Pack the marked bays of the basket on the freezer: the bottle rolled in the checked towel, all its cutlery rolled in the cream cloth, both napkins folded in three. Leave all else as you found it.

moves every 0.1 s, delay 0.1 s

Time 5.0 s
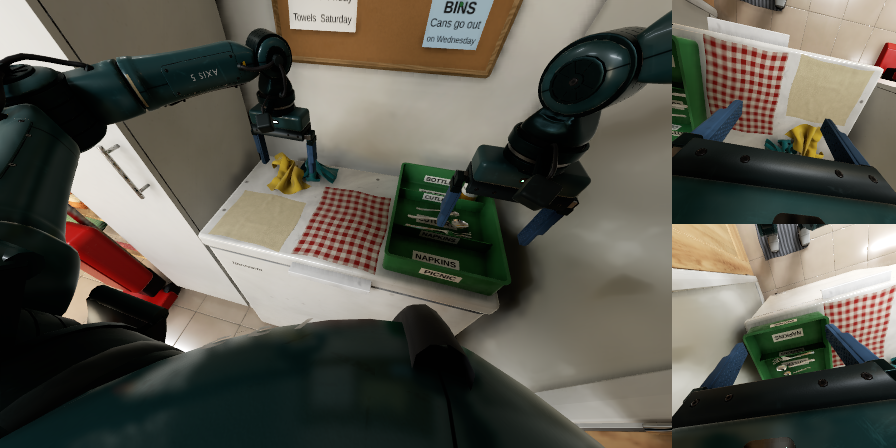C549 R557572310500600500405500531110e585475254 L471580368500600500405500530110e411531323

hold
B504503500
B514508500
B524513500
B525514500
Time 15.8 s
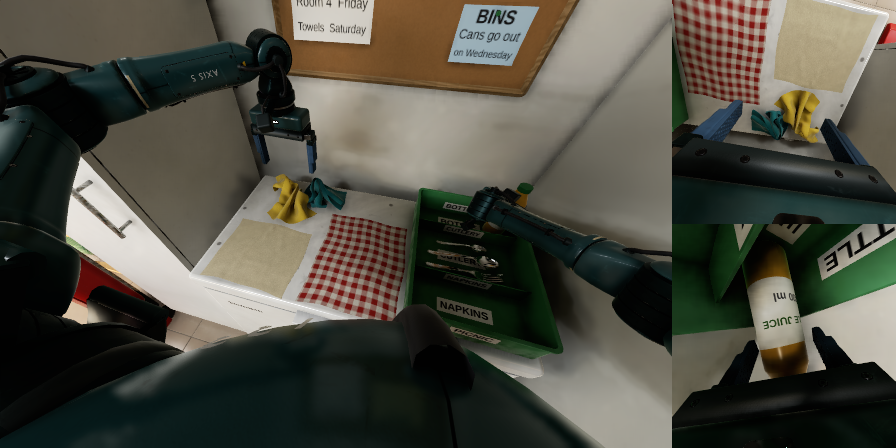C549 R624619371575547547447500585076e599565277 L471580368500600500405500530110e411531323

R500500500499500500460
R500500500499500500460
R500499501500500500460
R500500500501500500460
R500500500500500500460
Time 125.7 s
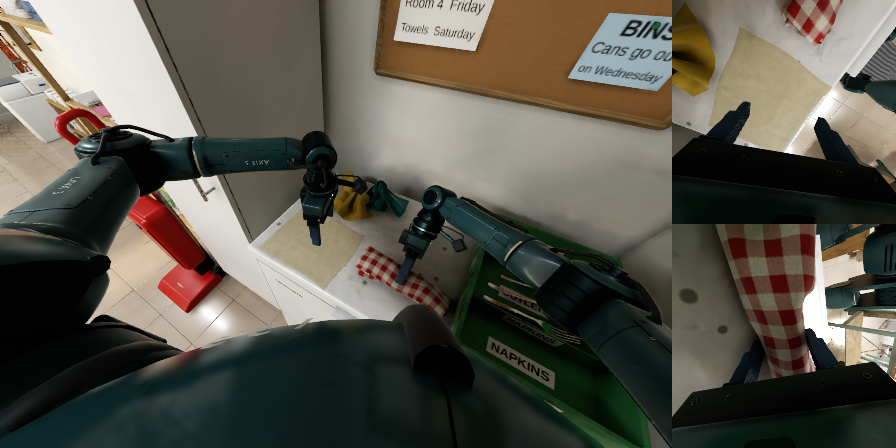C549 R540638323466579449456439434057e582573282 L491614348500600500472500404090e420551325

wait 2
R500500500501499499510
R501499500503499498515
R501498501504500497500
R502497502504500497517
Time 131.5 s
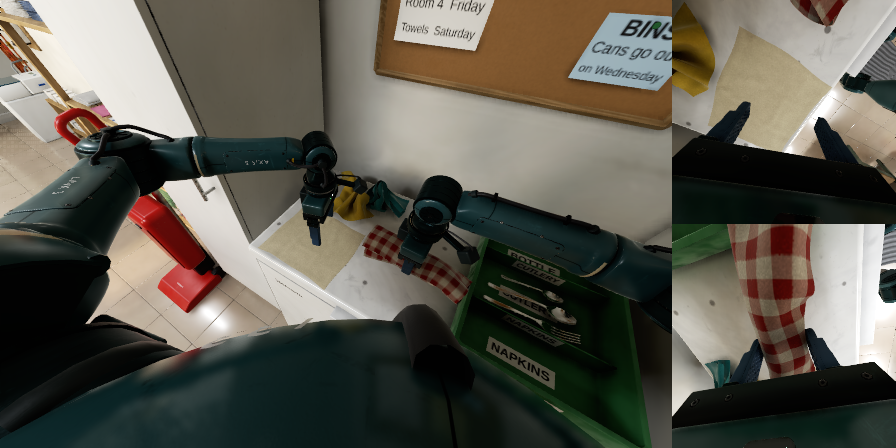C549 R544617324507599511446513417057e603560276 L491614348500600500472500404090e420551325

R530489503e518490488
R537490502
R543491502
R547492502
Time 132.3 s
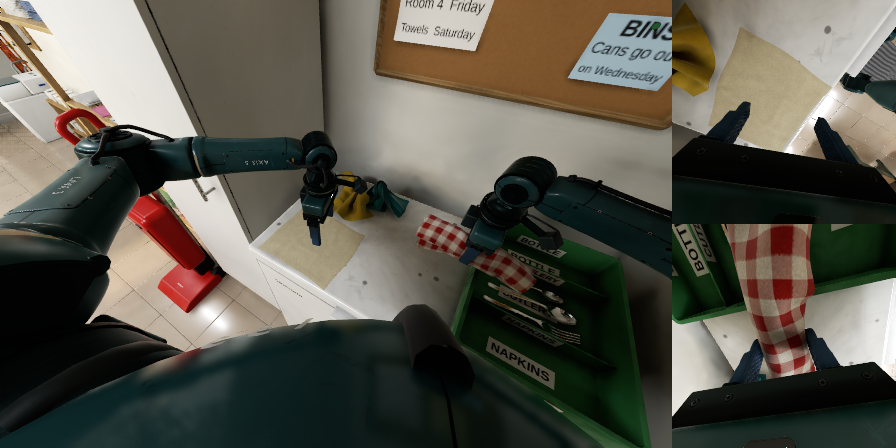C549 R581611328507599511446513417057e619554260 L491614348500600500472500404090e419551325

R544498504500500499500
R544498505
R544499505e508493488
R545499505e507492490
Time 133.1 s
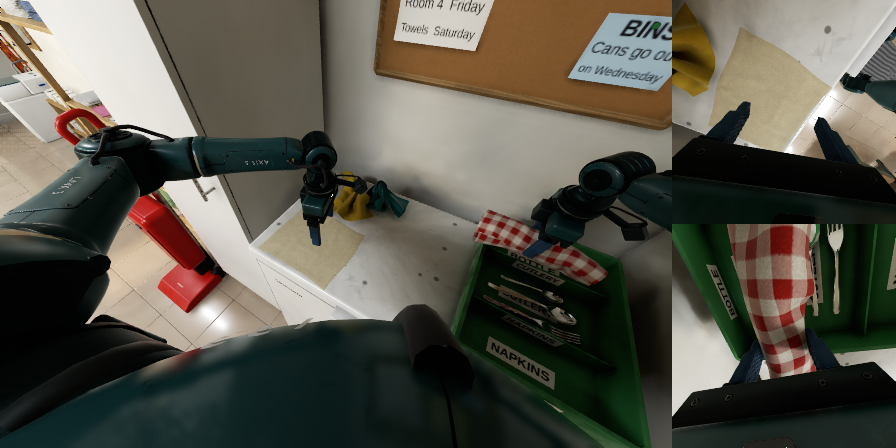C549 R616611333507599511447513416057e624551252 L491614348500600500472500404090e419551325

R535500507
R531500507
R525501508
R520502507
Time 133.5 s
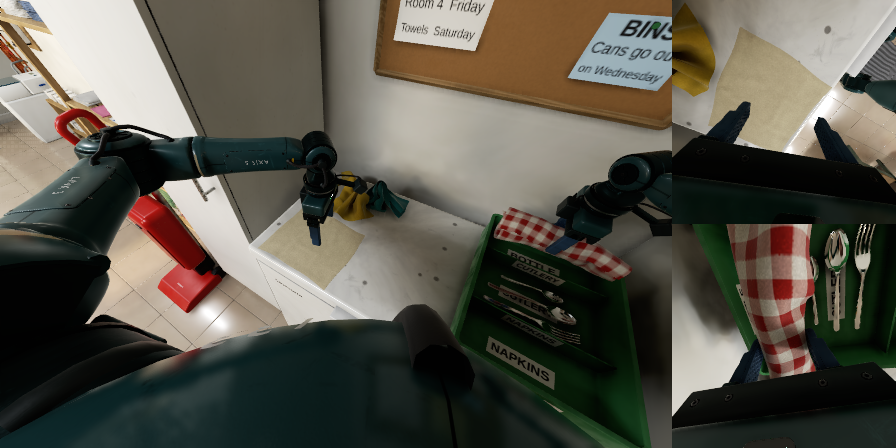C549 R630613336507599511447514417057e623551254 L491614348500600500472500404090e419551325

R516505507
R514508507500500500500
R512512506
R508513505
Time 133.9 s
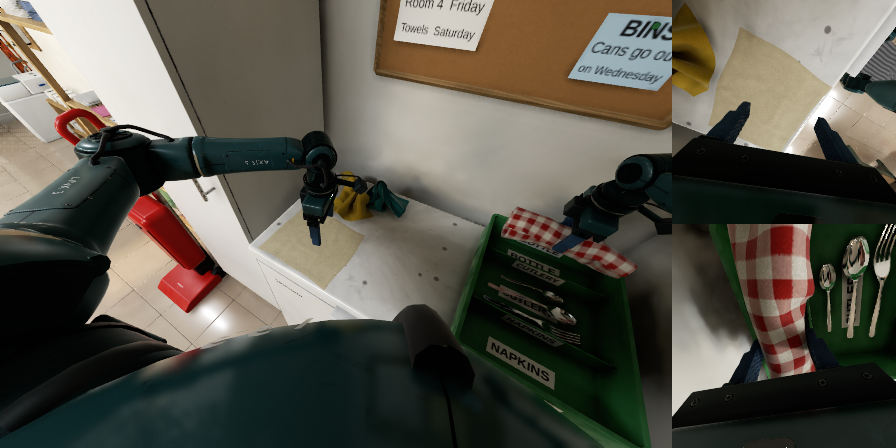C549 R636617339507599511447514417057e620552258 L491614348500600500472500404090e419551325

R504508503
R501502501
hold
hold
hold
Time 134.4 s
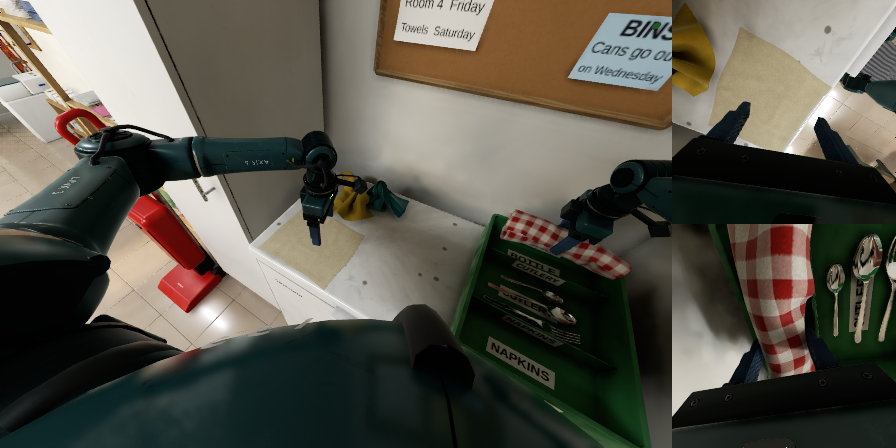C549 R637619340508599512447514417057e619553260 L491614348500600500472500404090e419551325

R499504500
R498510500
R497514501500499500500
R498512501
R498511500
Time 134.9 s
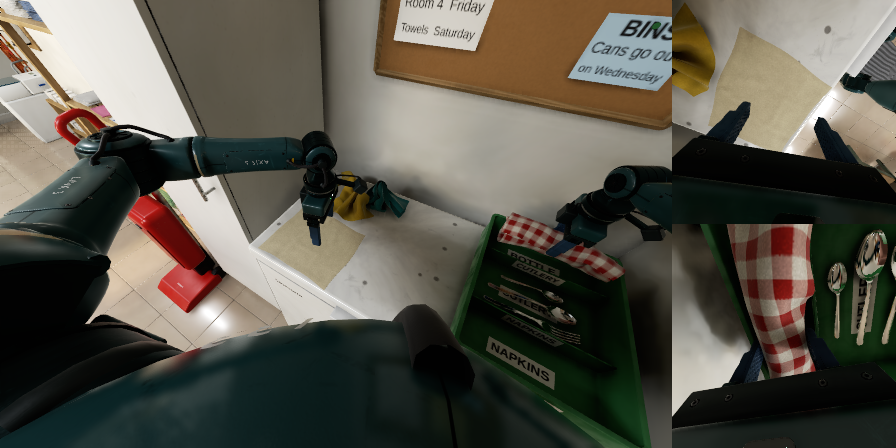C549 R636623340507599512447514416057e618556260 L491614348500600500472500404090e419551325

R500510500
R500509500500500501500
R499508500
R499508500
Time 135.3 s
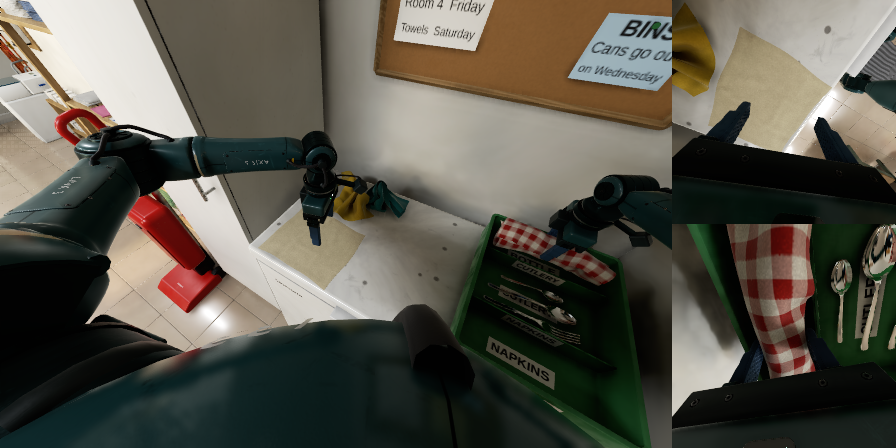C549 R636628340507599511447513416057e617558261 L491614348500600500472500404090e419551325

R499508500499500500500
R500507500
R500506500
hold
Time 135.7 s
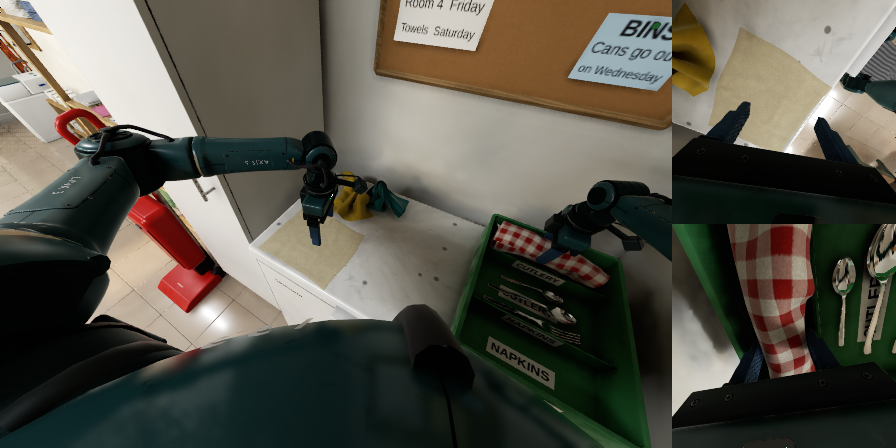C549 R636631340506599510447512416057e615559263 L491614348500600500472500404090e419551325

R500500499
hold
hold
hold
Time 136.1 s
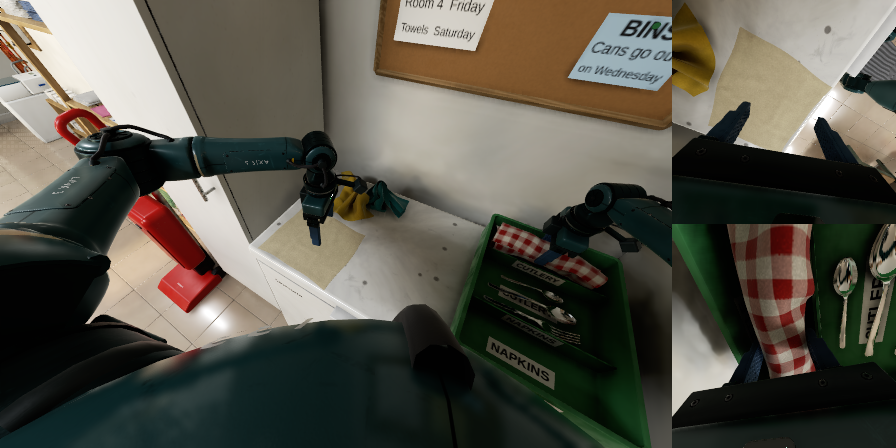C549 R636632340507599510447512416057e615559263 L491614348500600500472500404090e419551325

hold
R500500500
R500501500
R499503500
R499503500
R500503500
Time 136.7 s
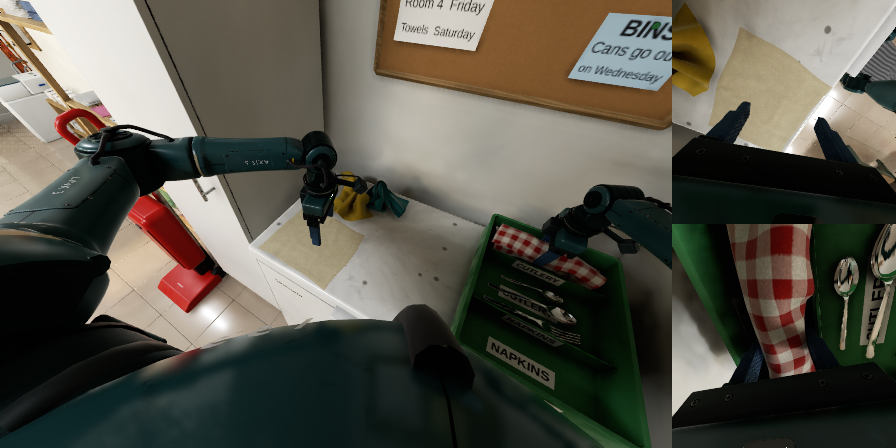C549 R636634340506599510447512416057e615560263 L491614348500600500472500404090e419551325

R500503500
R500503500
R500503500
R500503500
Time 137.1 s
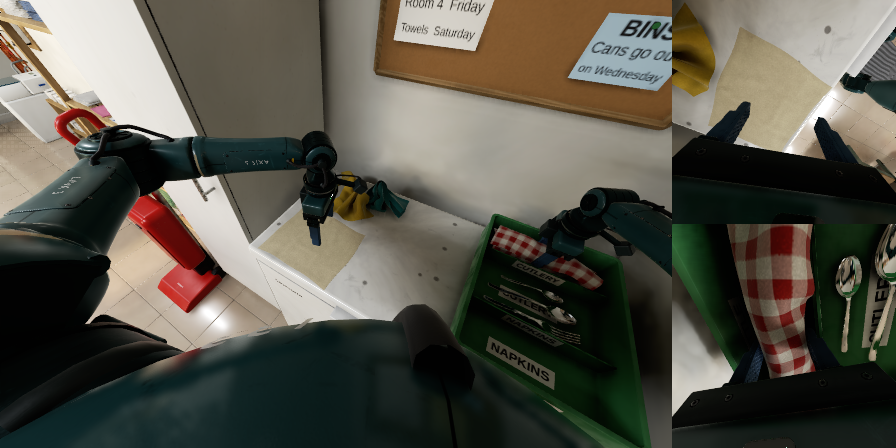C549 R636636340507599511447512416057e614561263 L491614348500600500472500404090e419551325

R500503500
R500503500
R500503500
R499503500
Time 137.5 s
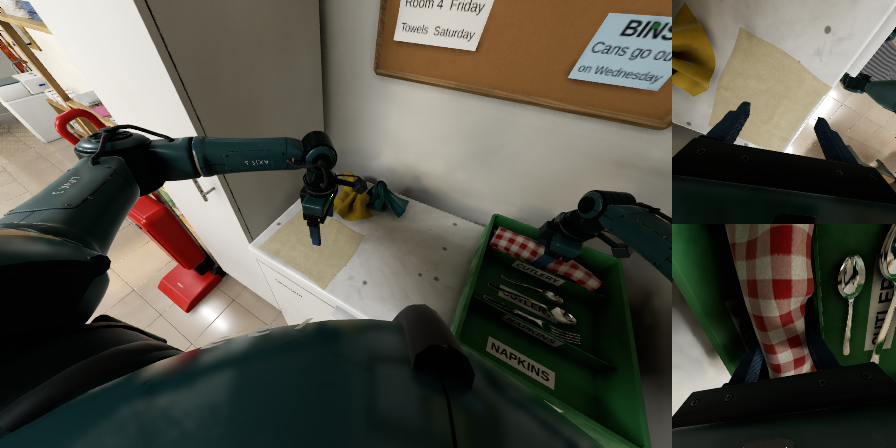C549 R636638340507599510447512416057e613562264 L491614348500600500472500404090e419551325

R499503500
R500503500
R500499500
hold
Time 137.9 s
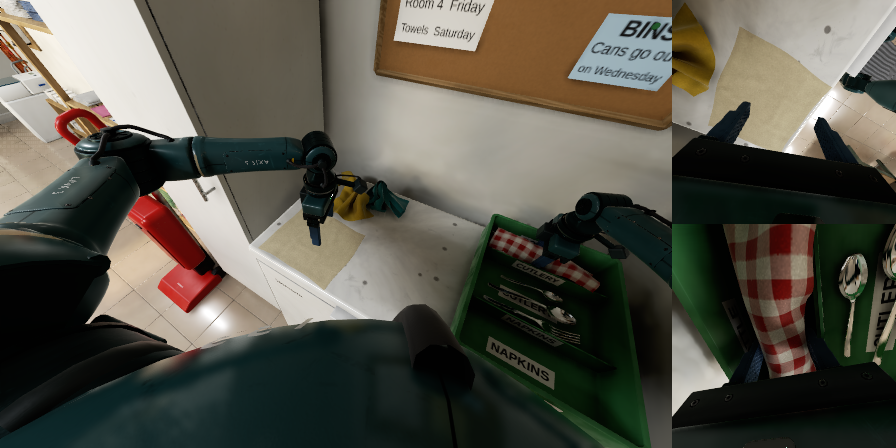C548 R636638340507599511447512416057e613562264 L491614348500600500472500404090e420551325

hold
hold
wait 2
R500499500500500500510
R501500501500501500508
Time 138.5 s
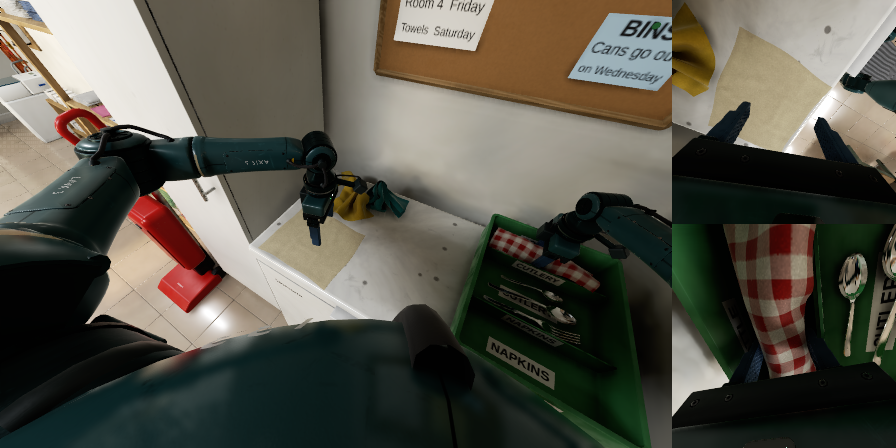C549 R636638340507599511447512416063e613562264 L491614348500600500472500404090e420551325

hold
hold
R500499500
R500498500
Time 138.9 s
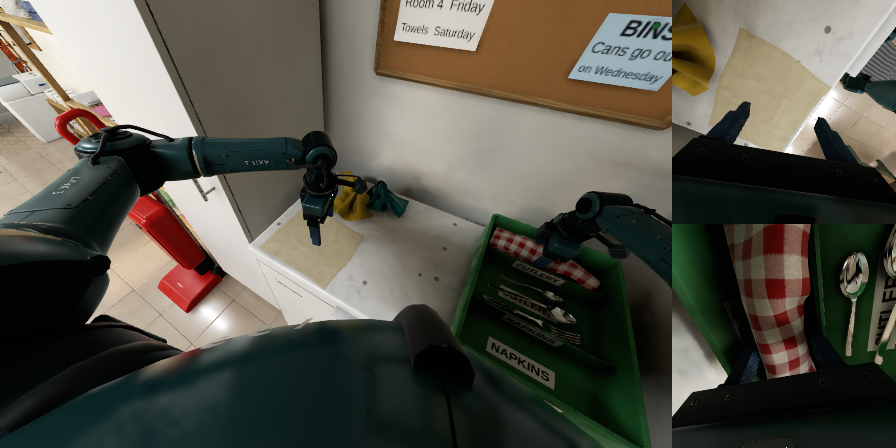C549 R636638340507599510446512416065e613562265 L491614348500600500472500404090e420551325

R500495500
R500493499500500500507
R500490498
R499488498499500500511
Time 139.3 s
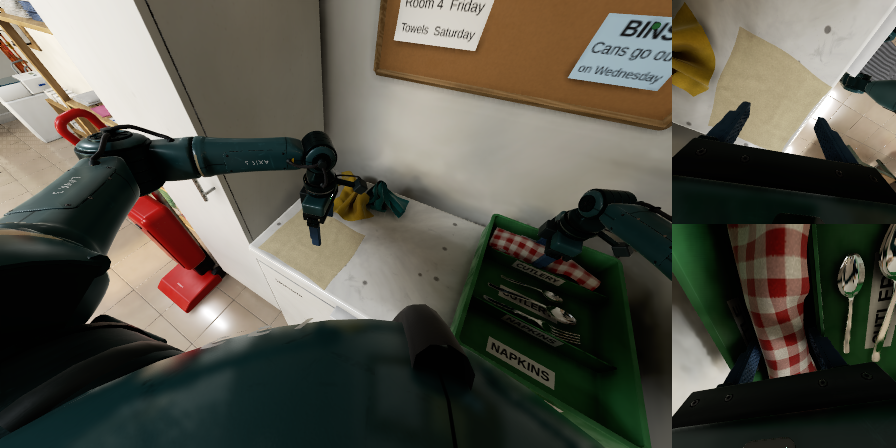C549 R636635340507599511446512416072e614561263 L491614348500600500472500404090e420551325

R498486498
R498483497
R498480496
R498480496
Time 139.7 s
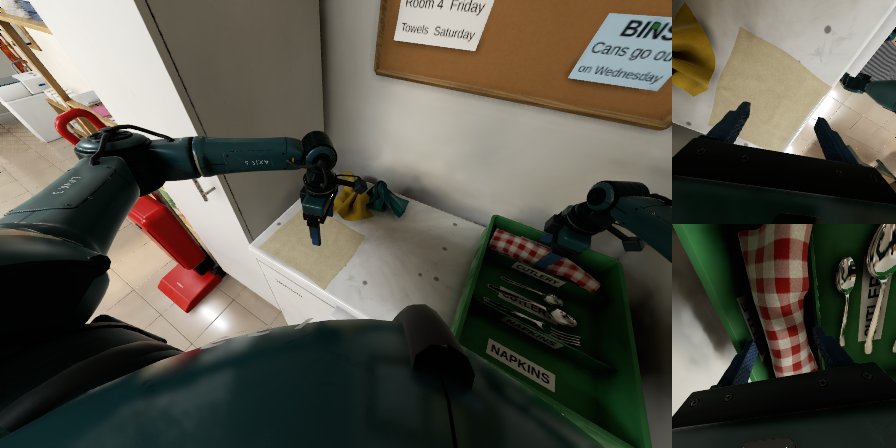C549 R635628339507599510446512416078e617558261 L491614348500600500472500404090e420551325

R498487498
R499495499
hold
R500500500
R499498499500500501490
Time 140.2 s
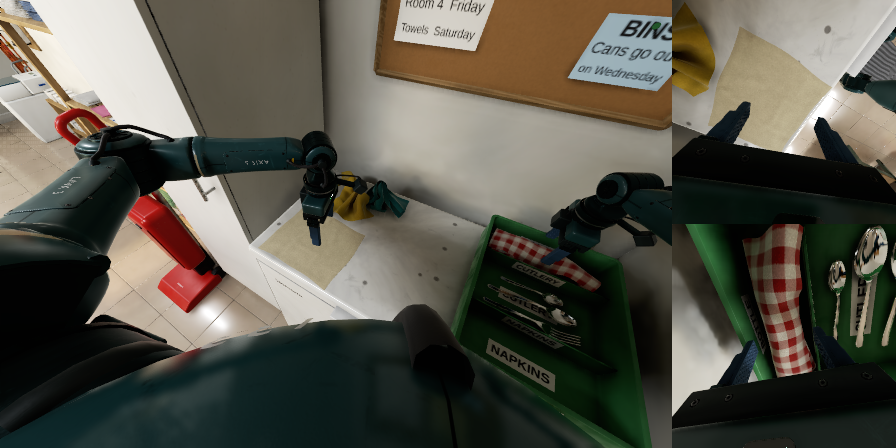C549 R635625338507599510446512416078e618557259 L491614348500600500472500404090e420551325

R496490495
R494483490499501501483
R491483486498501501500
R489489483497501502490
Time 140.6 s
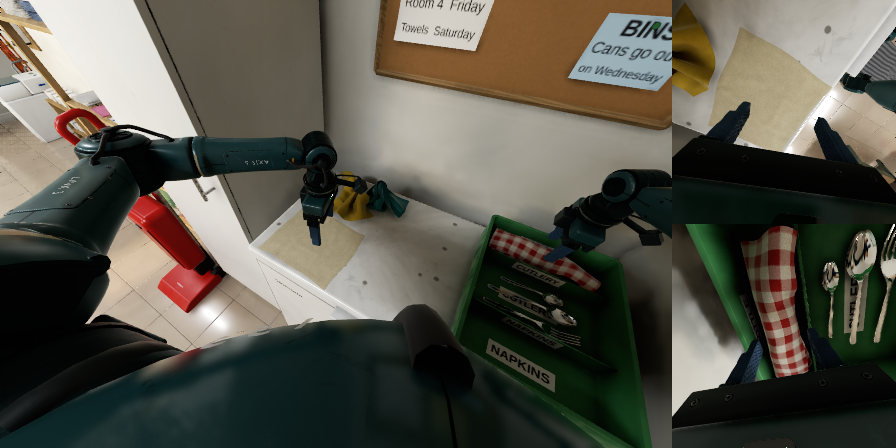C549 R633620335505599509446510417057e621555256 L491614348500600500472500404090e420551325

R486496478496501502500
R483502474496502503491
R481505472496502503500e510497478
R481505472497502503494
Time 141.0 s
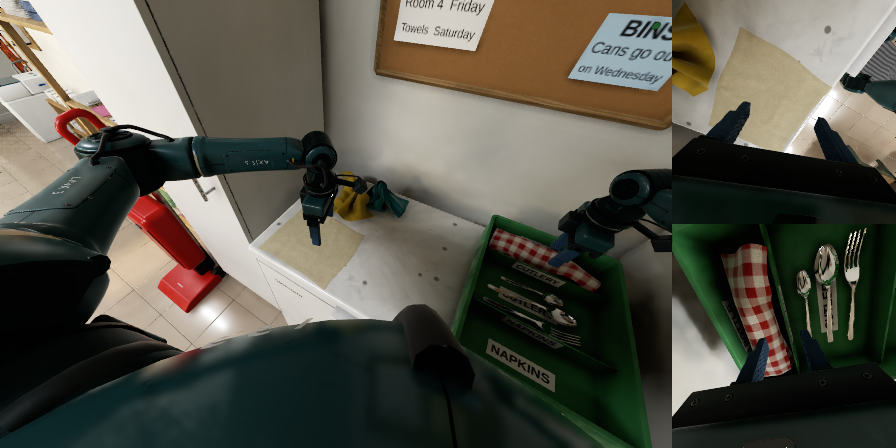C549 R627619326502600504444504418040e625554248 L491614348500600500472500404090e420551325

R483506475497501502500
R486508480
R489511484498500501500
R491513486499500501495
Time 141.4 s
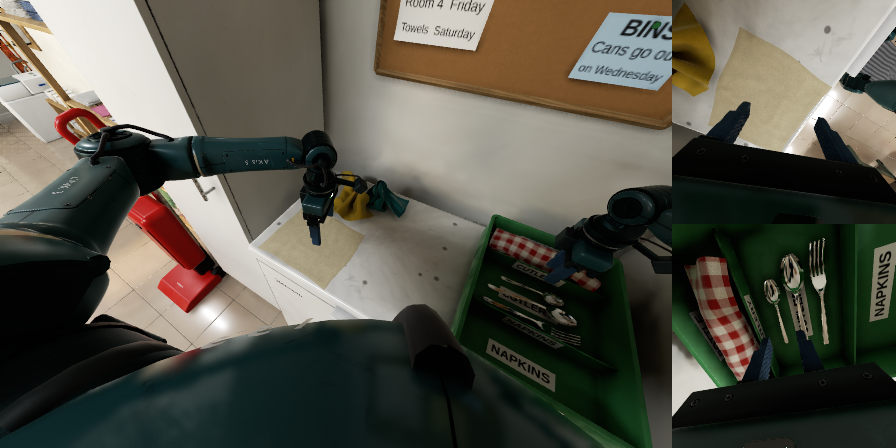C549 R620622316500600500443501418034e628554241 L491613348500600500472500404090e420551325

R493515489
R494516491
R497510495
R499504499
